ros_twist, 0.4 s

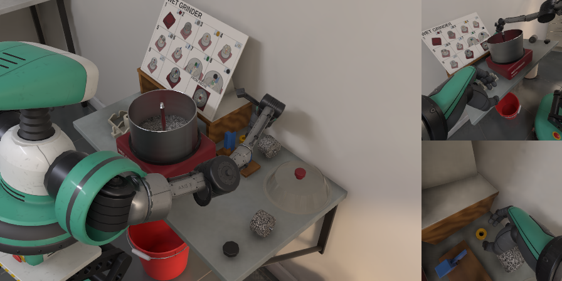R 728 -162 66, -17 31 -94, 96 28 -8, 47, tips 15 16 124, 24 78 126, 7 78 126, -10 40 66, -22 39 60. L 327 320 195, -6 -42 -91, -79 57 -21, 22, tips 15 -28 124, 24 -65 125, 7 -65 126, -10 -40 66, -21 -39 59. Base. Camera -285 -747 1050, 60 45 -67, 60 -80 0

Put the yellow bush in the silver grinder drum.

right_twist: {linear: {x: -0.007, y: 0.021, z: -0.048}, angular: {x: 0.00, y: 0.00, z: 0.00}}
right_gripper: {position: 0.046}
right_thumb: {thumb_x: 0.000, thumb_y: 0.000, thumb_z: 0.000}
right_index: {index_x: 0.000, index_y: 0.000, index_z: 0.000}
right_middle: {middle_x: 0.000, middle_y: 0.000, middle_z: 0.000}
right_ring: {ring_x: 0.000, ring_y: 0.000, ring_z: 0.000}
right_little: {little_x: 0.000, little_y: 0.000, little_z: 0.000}
left_twist: {linear: {x: 0.000, y: 0.000, z: 0.000}, angular: {x: 0.00, y: 0.00, z: 0.00}}
left_gripper: {position: 0.022}
left_thumb: {thumb_x: 0.000, thumb_y: 0.000, thumb_z: 0.000}
left_index: {index_x: 0.000, index_y: 0.000, index_z: 0.000}
left_middle: {middle_x: 0.000, middle_y: 0.000, middle_z: 0.000}
left_ring: {ring_x: 0.000, ring_y: 0.000, ring_z: 0.000}
left_little: {little_x: 0.000, little_y: 0.000, little_z: 0.000}
cmd_vel: {linear: {x: 0.000, y: 0.000}, angular: {z: 0.000}}
